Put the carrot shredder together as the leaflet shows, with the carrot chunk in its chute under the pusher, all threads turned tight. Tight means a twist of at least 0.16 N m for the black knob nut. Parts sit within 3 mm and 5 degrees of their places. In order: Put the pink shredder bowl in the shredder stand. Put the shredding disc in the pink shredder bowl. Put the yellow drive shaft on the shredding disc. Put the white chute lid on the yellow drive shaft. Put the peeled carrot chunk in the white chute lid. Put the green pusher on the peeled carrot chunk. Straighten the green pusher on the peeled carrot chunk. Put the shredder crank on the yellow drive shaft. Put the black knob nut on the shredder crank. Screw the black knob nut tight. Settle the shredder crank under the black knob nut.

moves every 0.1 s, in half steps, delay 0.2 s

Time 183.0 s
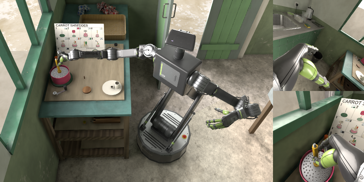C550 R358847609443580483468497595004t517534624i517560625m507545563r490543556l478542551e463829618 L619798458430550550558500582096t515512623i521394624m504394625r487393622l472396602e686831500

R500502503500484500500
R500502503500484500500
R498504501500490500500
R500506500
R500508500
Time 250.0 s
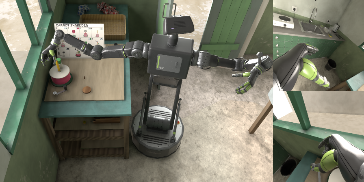C550 R355817577516572433403500478035t515512625i515581625m507543574r490540566l478539559e439808601 L659778506414550505506499600096t515512623i521394624m504394625r487393622l472396602e693811578

hold
hold
hold
hold
hold
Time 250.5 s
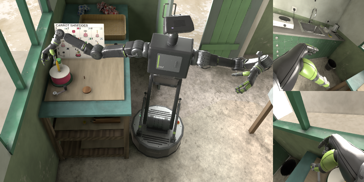C550 R354817579516572433402500478035t515512625i515581625m507543574r490540566l478539559e439808602 L659778507414550505506500600096t515512623i521394624m504394625r487393622l472396602e693811578

hold
R500514493507496502500t500505500i500496500
R499532488515492504500
R498544487523488508500t500501499i500498500
R496550485527486510500t500506499i500494500m500500499r500500499
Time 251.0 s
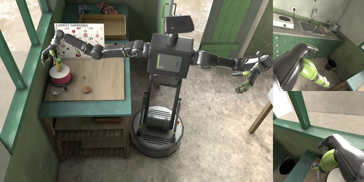C550 R354820578517576437403500475030t515515625i515578625m507543574r490540566l478539559e439808602 L659778507414550505506500600096t515512623i521394624m504394625r487393622l472396602e693811578

R498556484530484510500t500502500i500497500m499500500r501500500
R500562483531484512500t500508499i501492499m500500499r500500498l501500499
R500570480530484513500t500498500i500503500m500500501r500500501l501500501
R502578476528484514500r500500501
R504584472529484516500l500500501
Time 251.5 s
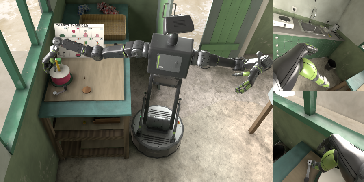C550 R354837576516591463408500461022t515521624i516572625m506543573r490540565l479539559e440811600 L659778507414550505506500600096t515512623i521394624m504394625r487393622l472396602e693811578

R503586470528484517500
R500584470526484515500
R497578470524484515500
R494560475518488514500
R490538480513492510500
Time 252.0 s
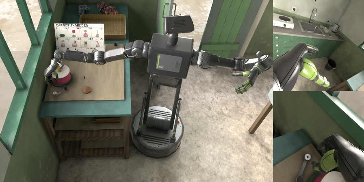C550 R353861569507599490415501447028t515517624i515577625m506543574r490540566l479539560e443820597 L659778507414550505506500600096t515512623i521394624m504394625r487393622l472396602e693811578

R494516489
R499502496
hold
R502498499
R502502499
R502514496
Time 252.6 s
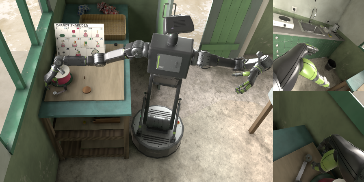C550 R351866567503600496417500444028t515517624i515577625m506543574r490540566l479539560e443821594 L659778507414550506506500600096t515512623i521394624m504394625r487393622l472396602e693811578

R502530496501500502500
R502544496
R503552498
R502548496
R502544496
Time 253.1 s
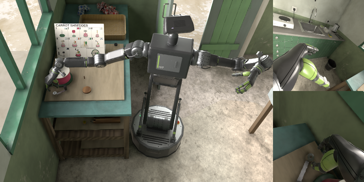C550 R352874567503600496417500444028t515517624i515577625m506543574r490540566l479539560e443822592 L659778507414550505506500600096t515512623i521394624m504394625r487393622l472396602e693811578

R502532496
R502522499
R502510499
hold
hold
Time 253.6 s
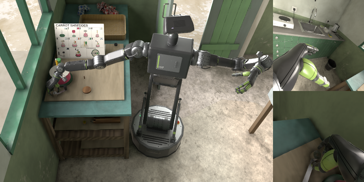C550 R352884567503600496417500444028t515517624i515577625m506543574r490540566l479539560e443822590 L659778507414550505506500600096t515512623i521394624m504394625r487393622l472396602e693811578

Rt500505500i500496500
hold
Ri500496500
Rt500504500i500496500
Ri500496500
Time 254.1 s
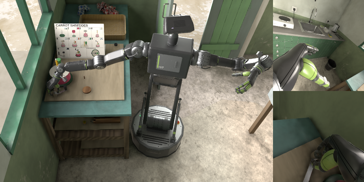C550 R352884566502600496417500444022t515521624i515573625m506543574r490540566l479539560e443822590 L659778507414550505506500600096t515512623i521394624m504394625r487393622l472396602e693811578

Rt500503500i500496500
Rt500503500i500496500
Rt500503500i500496500
Rt500503500i500496500
Rt499503500i499501500
Rt499504499i500495499
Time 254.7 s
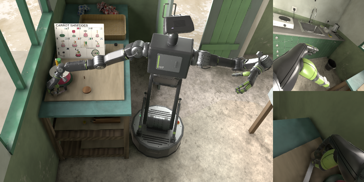C550 R352884566502600496417500444014t515526624i515568626m506543574r490540566l479539560e443822590 L659778507414550506506500600096t515512623i521394624m504394625r487393622l472396602e693811578

Rt501515496i502484495m500500497r500500497l500500498
Rt502519494i503478493l501500497
Rt502519494m500500497r500500497
Rt502520493i503480493m500500497r500500497l501501497
Rt502521493m500500497r500500497
Ri504479493m500500497r500500497l500500498
